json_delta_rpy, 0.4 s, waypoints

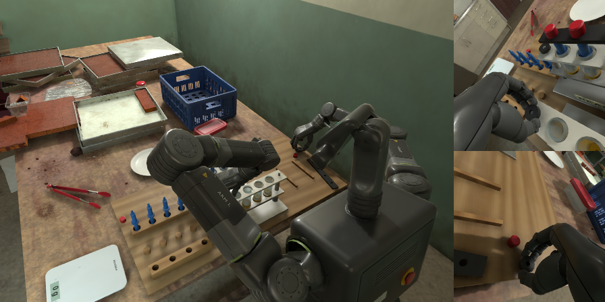R 620 -416 32, 2 2 -100, 50 86 3, 19, tips 15 30 124, 24 63 125, 6 64 125, -10 40 63, -21 39 58. L 437 119 172, 2 3 -100, -55 -83 -4, 20, tips 15 -30 124, 24 -65 125, 6 -66 125, -10 -43 56, -22 -42 51. Base. Camera -122 467 886, 66 -42 -62, -53 -85 1

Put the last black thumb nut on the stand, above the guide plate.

{"right": {"position": {"x": -24.9, "y": 43.1, "z": 47.0}, "rotation": {"roll": 0.2, "pitch": -0.1, "yaw": 16.1}, "grip": 0.04, "thumb": {"thumb_x": 2.1, "thumb_y": 16.9, "thumb_z": -5.4}, "index": {"index_x": -1.3, "index_y": -8.1, "index_z": -2.5}, "middle": {"middle_x": 0.1, "middle_y": -9.4, "middle_z": -3.3}, "ring": {"ring_x": 0.0, "ring_y": 0.0, "ring_z": -3.4}, "little": {"little_x": 0.8, "little_y": 0.5, "little_z": -2.8}}, "left": {"position": {"x": -0.2, "y": -0.7, "z": 0.0}, "rotation": {"roll": -0.5, "pitch": 0.4, "yaw": -0.1}, "grip": 0.05, "thumb": {"thumb_x": 2.0, "thumb_y": -15.0, "thumb_z": -5.0}, "index": {"index_x": -3.0, "index_y": 12.1, "index_z": -4.0}, "middle": {"middle_x": 0.0, "middle_y": 7.5, "middle_z": -2.5}, "ring": {"ring_x": -0.6, "ring_y": 0.7, "ring_z": 0.0}, "little": {"little_x": 0.6, "little_y": 0.8, "little_z": 0.7}}, "base": {"forward": -0.4, "left": -0.7, "turn_left": 0.0}}
